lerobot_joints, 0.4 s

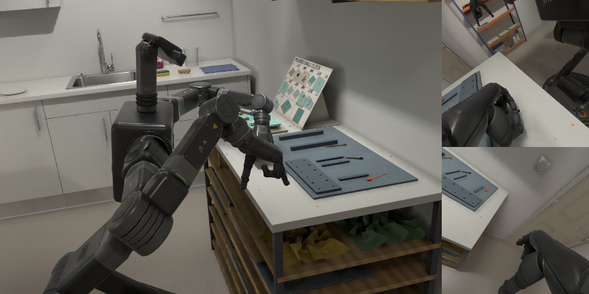R joints 129 91 -82 135 93 -92 44, 340 -338 186, 0 1 -100, 100 0 0, 65, tips 15 -9 124, 15 99 126, 7 44 74, -10 40 66, -21 39 60. L joints 97 63 -93 106 124 -70 -52, 396 207 14, -17 1 -98, 4 100 0, 2, tips 18 -34 106, 18 -57 108, 7 -44 68, -10 -42 60, -21 -40 55. Torso joints 208. Base. Camera 181 -1267 645, 5 93 -36, 99 -9 -7
{"right_j1.pos": 129.3, "right_j2.pos": 90.6, "right_j3.pos": -81.9, "right_j4.pos": 134.8, "right_j5.pos": 92.6, "right_j6.pos": -92.1, "right_j7.pos": 44.4, "right_grip.pos": 68, "right_thumb_x.pos": 15.4, "right_thumb_y.pos": -8.8, "right_thumb_z.pos": 124.1, "right_index_x.pos": 15.0, "right_index_y.pos": 98.5, "right_index_z.pos": 125.9, "right_middle_x.pos": 6.5, "right_middle_y.pos": 43.6, "right_middle_z.pos": 74.4, "right_ring_x.pos": -9.6, "right_ring_y.pos": 40.3, "right_ring_z.pos": 65.7, "right_little_x.pos": -21.4, "right_little_y.pos": 39.3, "right_little_z.pos": 59.6, "left_j1.pos": 96.7, "left_j2.pos": 62.5, "left_j3.pos": -92.5, "left_j4.pos": 106.1, "left_j5.pos": 124.1, "left_j6.pos": -70.5, "left_j7.pos": -52.2, "left_grip.pos": 2, "left_thumb_x.pos": 17.9, "left_thumb_y.pos": -33.7, "left_thumb_z.pos": 106.5, "left_index_x.pos": 18.3, "left_index_y.pos": -57.5, "left_index_z.pos": 108.1, "left_middle_x.pos": 6.8, "left_middle_y.pos": -43.9, "left_middle_z.pos": 67.6, "left_ring_x.pos": -9.6, "left_ring_y.pos": -41.7, "left_ring_z.pos": 60.3, "left_little_x.pos": -21.0, "left_little_y.pos": -39.8, "left_little_z.pos": 54.9, "t1.pos": 208.1, "forward.pos": 0.0, "left.pos": 0.0, "turn_left.pos": 0.0}

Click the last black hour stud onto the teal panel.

{"right_j1.pos": 129.3, "right_j2.pos": 90.6, "right_j3.pos": -81.9, "right_j4.pos": 134.9, "right_j5.pos": 92.5, "right_j6.pos": -92.1, "right_j7.pos": 44.4, "right_grip.pos": 67, "right_thumb_x.pos": 15.3, "right_thumb_y.pos": -8.9, "right_thumb_z.pos": 124.3, "right_index_x.pos": 14.9, "right_index_y.pos": 102.5, "right_index_z.pos": 125.0, "right_middle_x.pos": 6.6, "right_middle_y.pos": 43.7, "right_middle_z.pos": 73.7, "right_ring_x.pos": -9.7, "right_ring_y.pos": 40.3, "right_ring_z.pos": 65.1, "right_little_x.pos": -21.2, "right_little_y.pos": 39.4, "right_little_z.pos": 59.6, "left_j1.pos": 96.0, "left_j2.pos": 68.9, "left_j3.pos": -90.6, "left_j4.pos": 115.1, "left_j5.pos": 114.8, "left_j6.pos": -60.7, "left_j7.pos": -54.7, "left_grip.pos": 0, "left_thumb_x.pos": 17.9, "left_thumb_y.pos": -35.2, "left_thumb_z.pos": 105.9, "left_index_x.pos": 18.5, "left_index_y.pos": -54.9, "left_index_z.pos": 106.7, "left_middle_x.pos": 6.8, "left_middle_y.pos": -43.9, "left_middle_z.pos": 67.8, "left_ring_x.pos": -9.7, "left_ring_y.pos": -41.8, "left_ring_z.pos": 60.3, "left_little_x.pos": -20.7, "left_little_y.pos": -39.7, "left_little_z.pos": 55.0, "t1.pos": 208.1, "forward.pos": 0.0, "left.pos": -0.1, "turn_left.pos": 0.0}
